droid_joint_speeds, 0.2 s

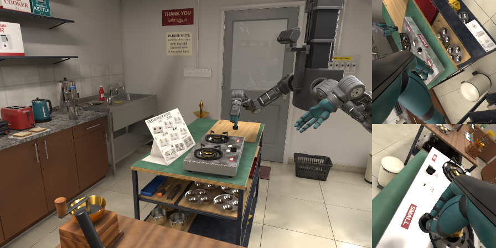R joints 43 24 -45 105 57 -80 -10, 500 -9 1038, -1 -1 -100, 41 91 -1, 0, tips 15 36 124, 16 57 125, 7 45 63, -10 43 56. L joints 143 122 -105 103 -80 95 56, 346 642 1204, 71 29 -64, -3 92 38, 96, tips 15 12 123, 21 -106 124, 4 -106 125, -13 -107 122. Torso joints 436. Base. Camera 893 1646 1496, -3 -97 -26, -100 3 0

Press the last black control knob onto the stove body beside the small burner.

[0.28, -0.58, -0.25, -0.70, -0.16, 0.14, -0.12, 1.00, 0.000, 0.000, 0.000, 0.000, 0.000, 0.000, 0.000, 0.000, 0.000, 0.000, 0.000, 0.000, 0.00, 0.00, 0.00, 0.00, 0.00, 0.00, 0.00, 0.00, 0.000, 0.000, 0.000, 0.000, 0.000, 0.000, 0.000, 0.000, 0.000, 0.000, 0.000, 0.000, 0.000, 0.000, 0.000, 0.00]
